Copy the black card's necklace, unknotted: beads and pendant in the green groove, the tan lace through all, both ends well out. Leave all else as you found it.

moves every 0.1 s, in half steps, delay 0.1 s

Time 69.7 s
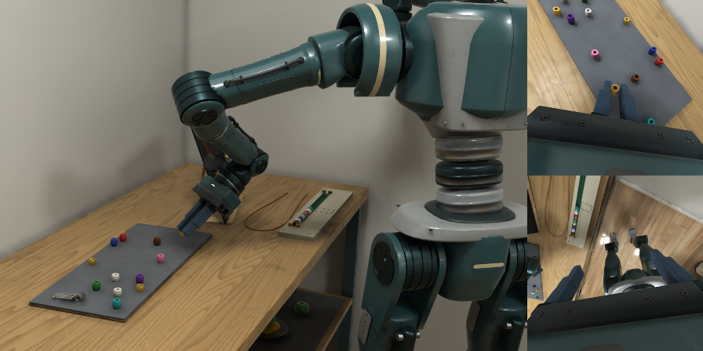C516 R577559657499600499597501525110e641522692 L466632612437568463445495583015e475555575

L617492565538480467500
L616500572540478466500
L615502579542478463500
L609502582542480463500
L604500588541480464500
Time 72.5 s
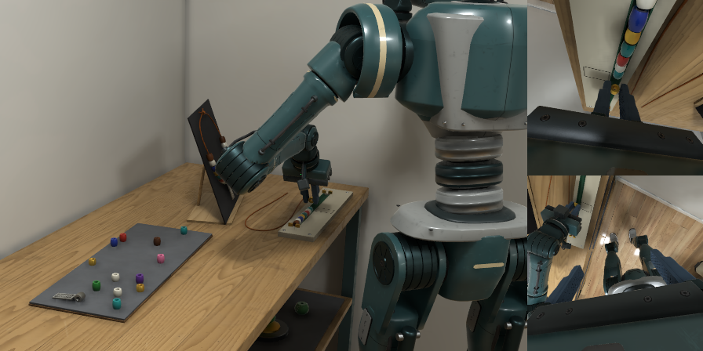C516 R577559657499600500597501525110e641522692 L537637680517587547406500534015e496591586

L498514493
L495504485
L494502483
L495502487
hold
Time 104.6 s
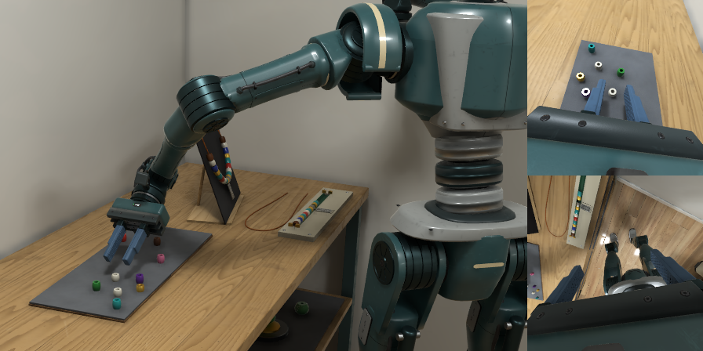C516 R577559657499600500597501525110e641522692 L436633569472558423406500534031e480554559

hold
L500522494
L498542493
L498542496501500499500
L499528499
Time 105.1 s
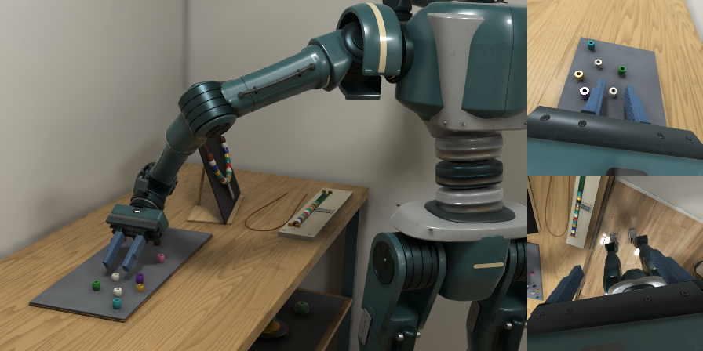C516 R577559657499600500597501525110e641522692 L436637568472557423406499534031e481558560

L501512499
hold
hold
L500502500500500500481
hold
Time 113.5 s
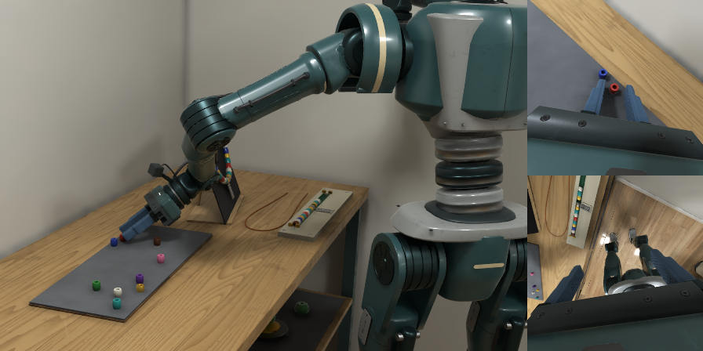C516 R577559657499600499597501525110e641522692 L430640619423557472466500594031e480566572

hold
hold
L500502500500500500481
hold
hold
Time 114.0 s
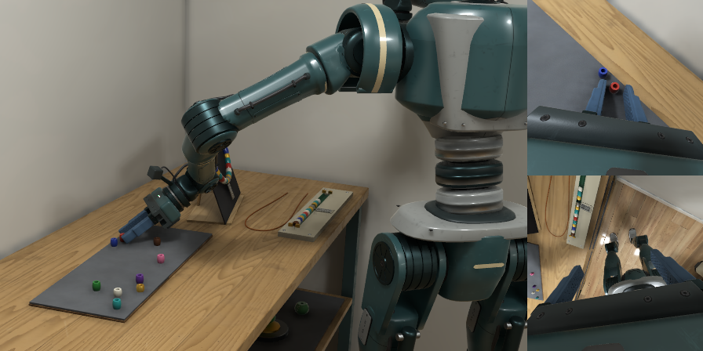C516 R577559657499600500597501525110e641522692 L429640619423557472466499594024e481567572

hold
hold
hold
L521480498504498496500
L548456495508494491500
L582448491514490485500
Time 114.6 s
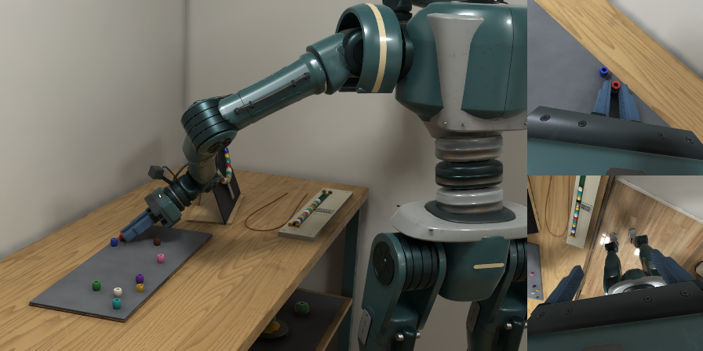C516 R577559657499600499597501525110e641522692 L431639619424559472465499594014e480566571

L611458489518486481500
L630474489520482478500
L636490492522482476500
L637498499524482474500e505500488
L639498506526480475500e512522481
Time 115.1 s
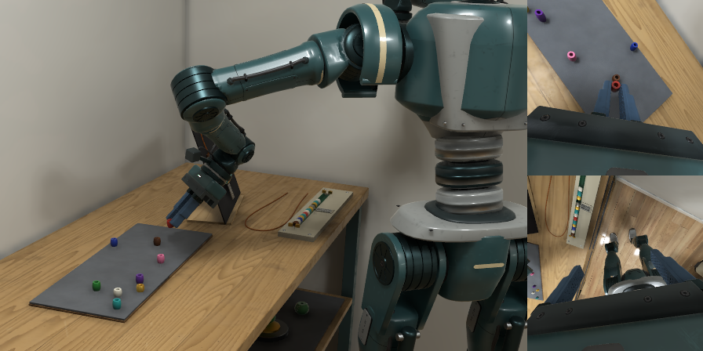C516 R577559657499600499597501525110e641522692 L460630617438575476454491588014e476551568

L641500516527480473500e520546481
L637500526527480471500e529566483
L635500540528480469500
L630498557530480471500
L620500576530478471500
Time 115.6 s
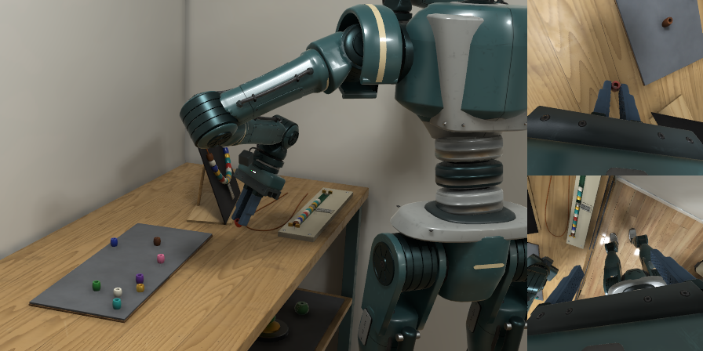C516 R577559657499600499597501525110e641522692 L497630622463592488436484575014e482565563

L608500589528478469500
L595500604528480469500
L584500613530482471500
L571500620529482472500
L562500625527482473500
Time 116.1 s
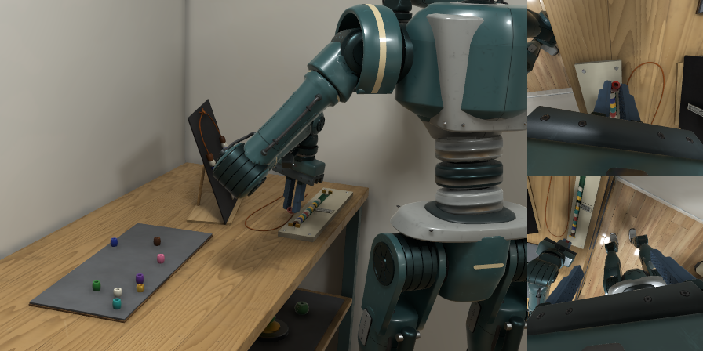C516 R577559657499600500597501525110e641522692 L525630647490599510419486557014e497590575

L553502628526482475500
L546502630525484476500
L541506630525484476500
L536512626523484478500e556522560
L527518601519488482500e547516546
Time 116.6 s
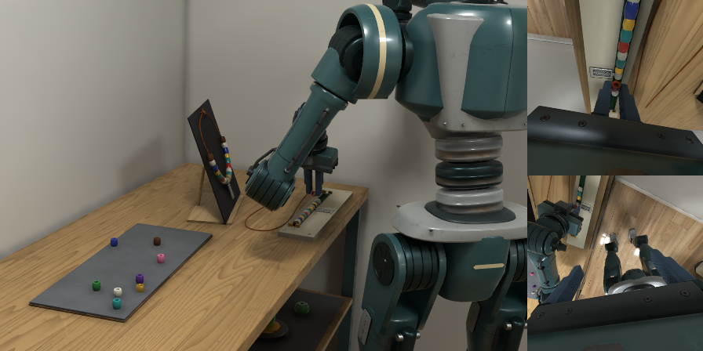C516 R577559657499600500597501525110e641522692 L539631681509594533409495541014e511602595

L515520569514492488500
L504516534
L499508510504498498500
hold
hold
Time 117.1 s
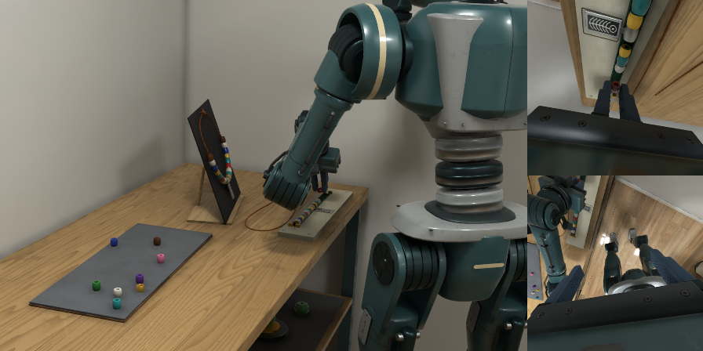C516 R577559657499600499597501525110e641522692 L544634697516589543406500535014e519604602

hold
hold
L499516501
L500530503499500501500
L501532501
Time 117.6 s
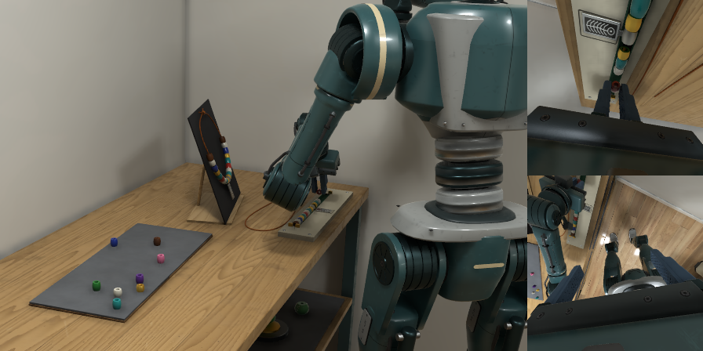C516 R577559657499600500597501525110e641522692 L543636697516589543406500534014e519604602

L501524499500500500511
L501514499
hold
hold
L499500501
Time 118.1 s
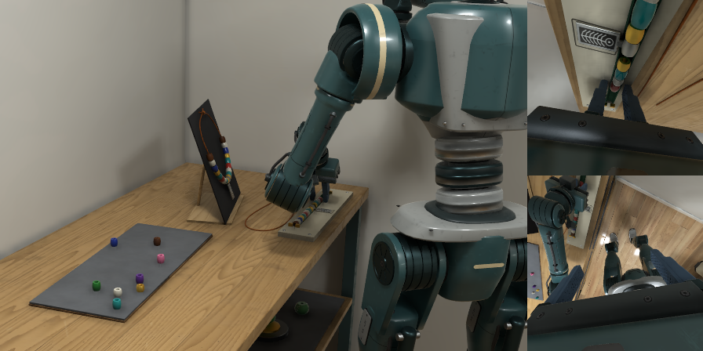C516 R577559657499600500597501525110e641522692 L543641697516589543406500534025e520605601

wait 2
L500500500
hold
L498496496
L489476485497500500500
L476456467496498502500
L458452437493498502500
L441462408489498500506
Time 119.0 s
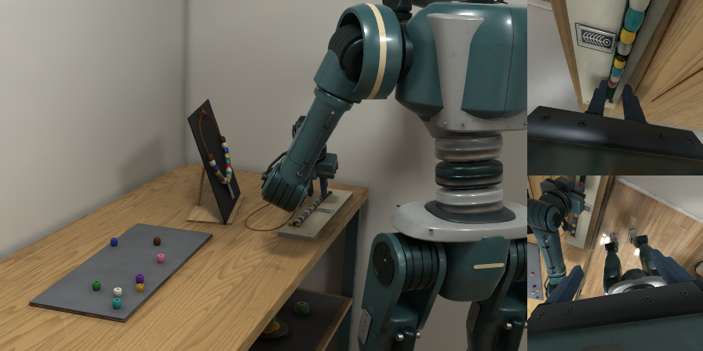C516 R577559657499600499597501525110e641522692 L541636694515590542406500534025e517604599

L429478394487498502500
L428494390487498502500
L428500387485498502500e461460401
L426502385483496503500
L426502385482496502500
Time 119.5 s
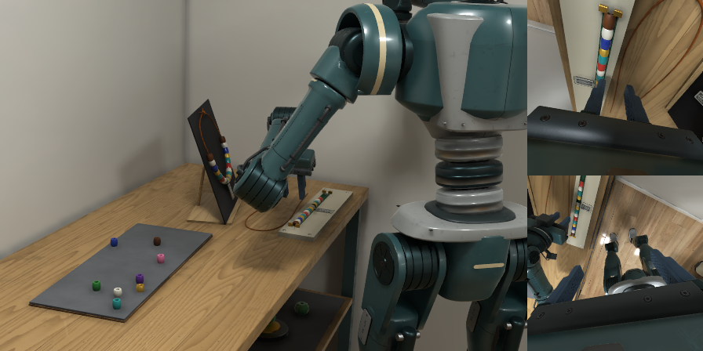C516 R577559657499600499597501525110e641522692 L523630666513594532405502532031e504596576

L426502385480496504500
L425502384478496504500e485440416
L425502384478496504500e497444421
L425502384475494504500e503448429
L423500383470494505500e506452440
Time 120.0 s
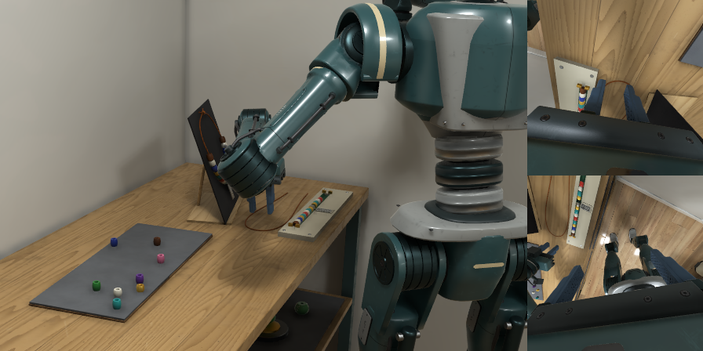C516 R577559657499600499597501525110e641522692 L504630636509598515404504528031e499580552

L423500383469494507500
L422502381468494506500
L423502380465492506500
L423502380462492509500
L423502380459492509500
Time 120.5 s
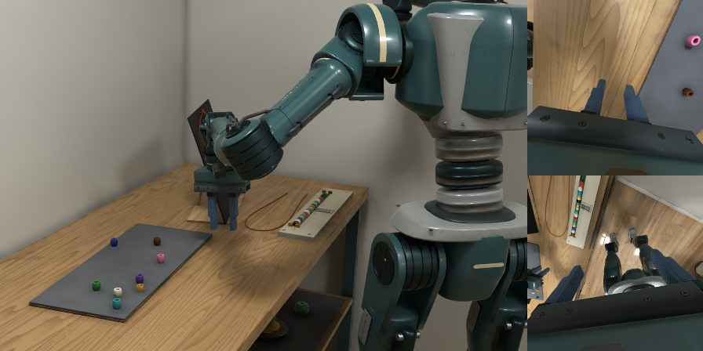C516 R577559657499600499597501525110e641522692 L484630605504599488402507521031e501568539

L422500379458492507500
L422500379456490509500e498490496
L423500377454490509500e494496503
L424502378452490508500e481484509
L425500381452492508500
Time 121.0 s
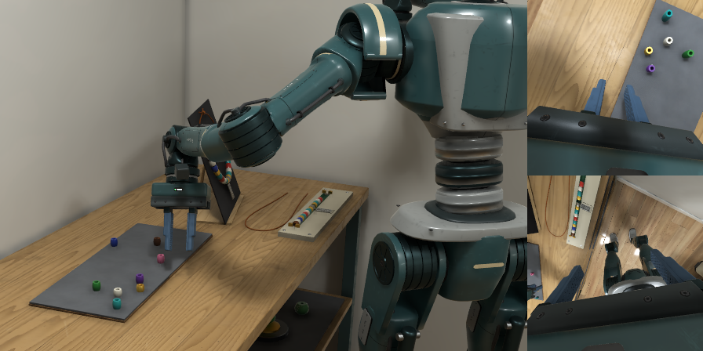C516 R577559657499600499597501525110e641522692 L464630574500588452401506510031e500562536

L425502381451492509500
L429506385454492509500
L443510409462494509500
L459512438475496507500
L479508467486498503500
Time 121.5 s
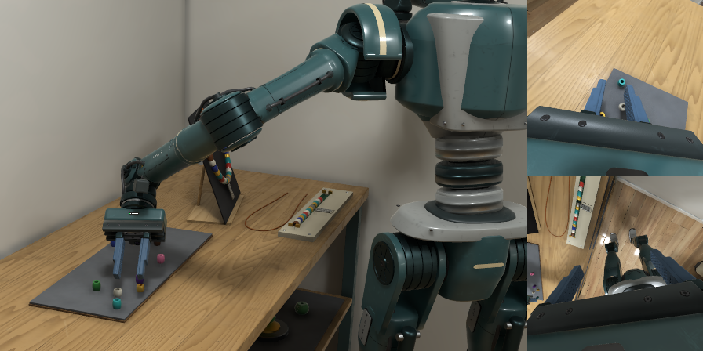C516 R577559657499600500597501525110e641522692 L445632545500562422400502501031e491558543

hold
hold
L500502500
hold
L499504499
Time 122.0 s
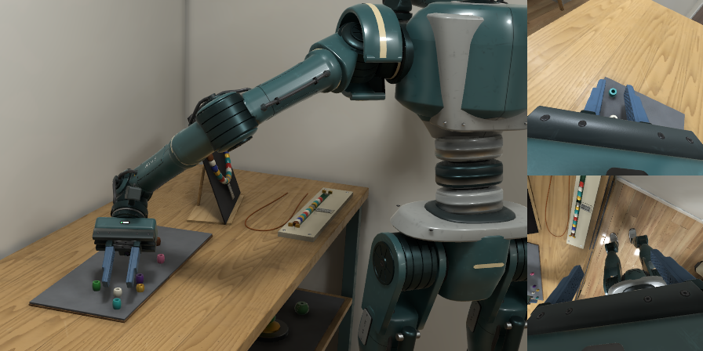C516 R577559657499600500597501525110e641522692 L443633541500557418400500500031e490559545

L500522497
L500542494
L500540494
L498526496
L500512497
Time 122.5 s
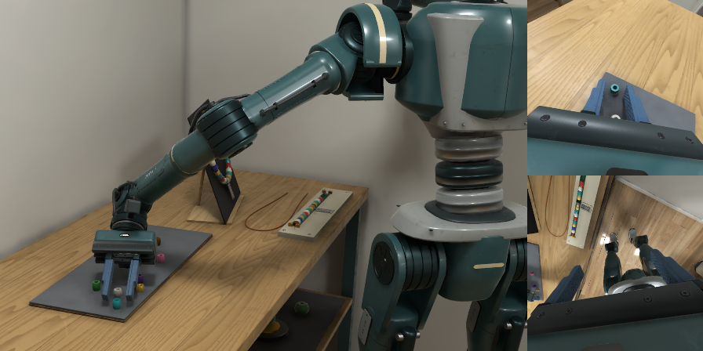C516 R577559657499600500597501525110e641522692 L442639540500557418400500500031e490563548

hold
hold
L500500500501500501481
hold
hold
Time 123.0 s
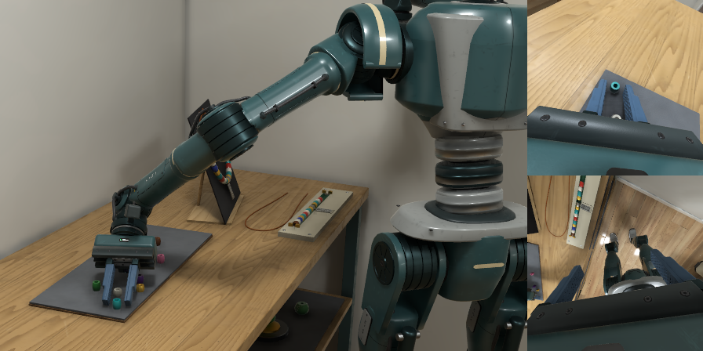C516 R577559657499600500597501525110e641522692 L442641540500557418400499500024e490564548

hold
L500502500
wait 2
L511476515507500498500
L523454537514502497500
L542450569527506495500
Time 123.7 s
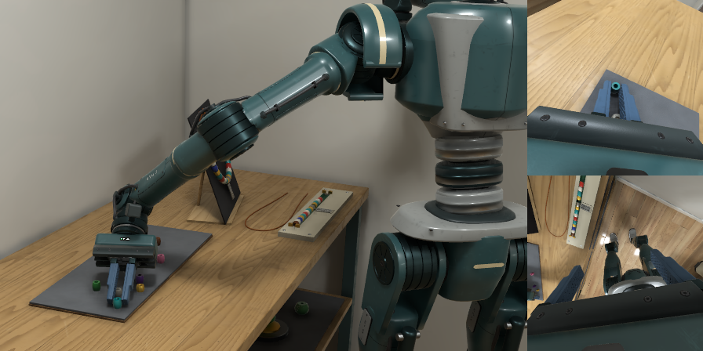C516 R576559657499600499597501525110e641522692 L443639541500559419400500500015e491562547

L562460595539508493500e543504453
L571476612545508493500e548526463
L575492619545508493500
L577500623545508490500
L579502624545508490500
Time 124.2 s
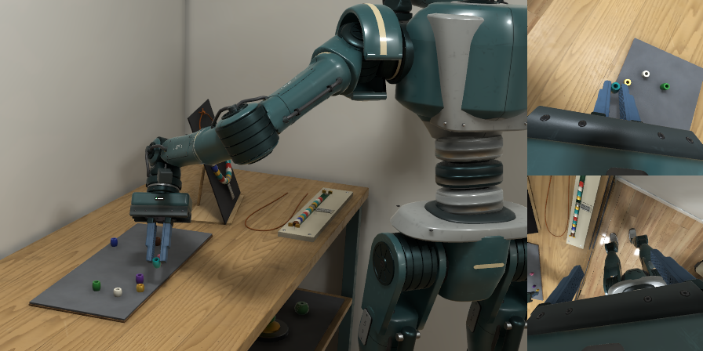C516 R577559656499600499597501525110e641522692 L459630566498582443400504508015e500563537

L579502624545508493500
L577502626544508491500e510528509
L577502626541508491500e502528518
L577502626539508493500
L579502624538506491500
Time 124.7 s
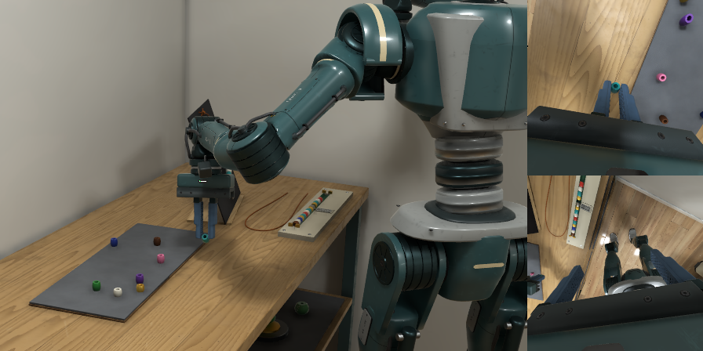C516 R577559657499600500597501525110e641522692 L479630598502598479402506519015e503571539

L579502624535506492500
L579502624534506493500
L579500624531506493500
L579500624527506495500
L577500623525506496500
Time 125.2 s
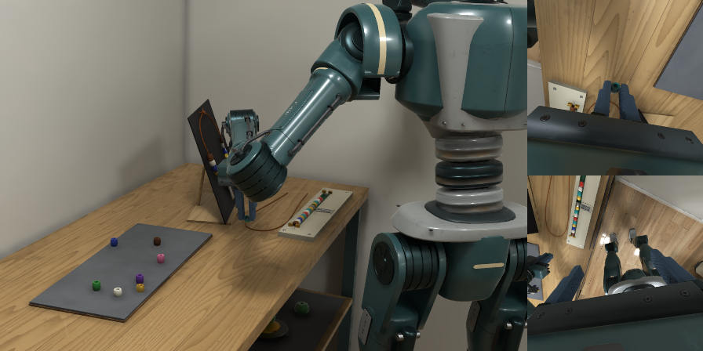C516 R577559657499600500597501525110e641522692 L500631630508599509404505526015e503583550

L577500623524504495500e513556586
L576500622521504495500e523558592
L577500623520504496500
L577500620520504496500
L577500620517504497500
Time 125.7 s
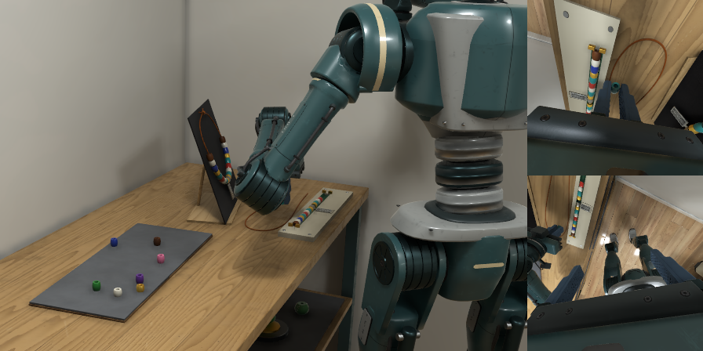C516 R577559657499600500597501525110e641522692 L520631662512595528405503531015e506597574

L577500620515504498500
L575504619515504498500
L572508613513502498500
L557514591510502498500
L539520564508502500500
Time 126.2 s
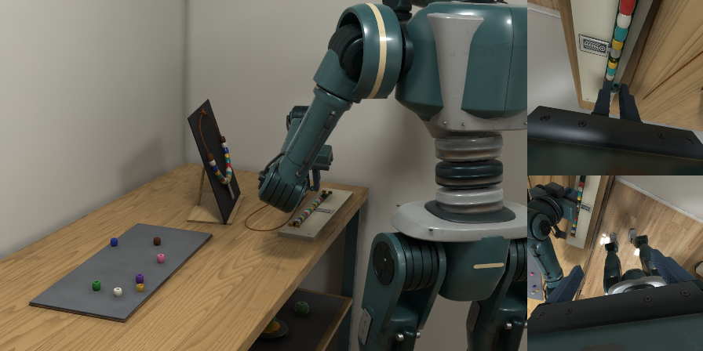C516 R577559657499600500597501525110e641522692 L540632693515591540406501533015e518604600

L520516532
hold
hold
hold
L501514501
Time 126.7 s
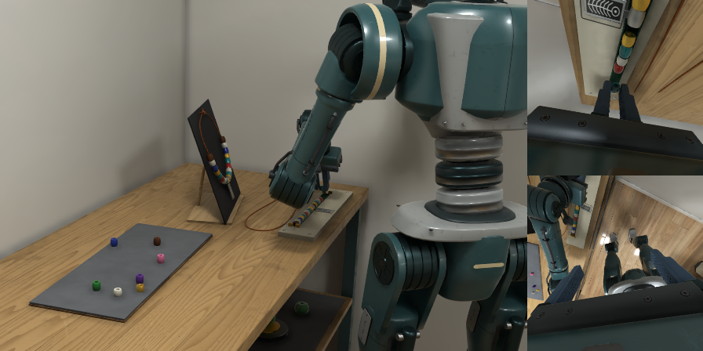C516 R577559657499600500597501525110e641522692 L545634701516589543406500534015e522604606

L501528501
L500532500
L500524500500500500510
L500514500
L500506500
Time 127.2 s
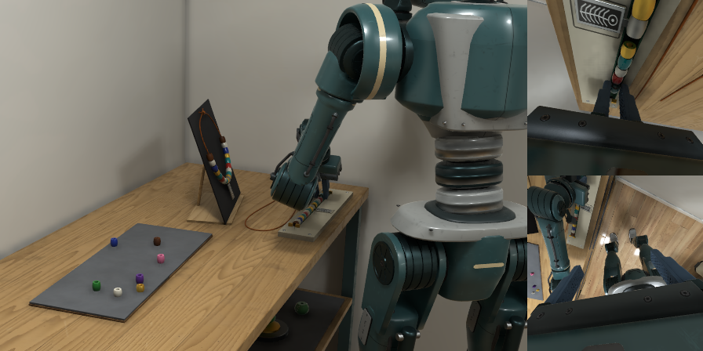C516 R577559657499600499597501525110e641522692 L545640701516589543406500534020e523605605

hold
hold
hold
L489476485497500500500
L476452464494498500500e482498481
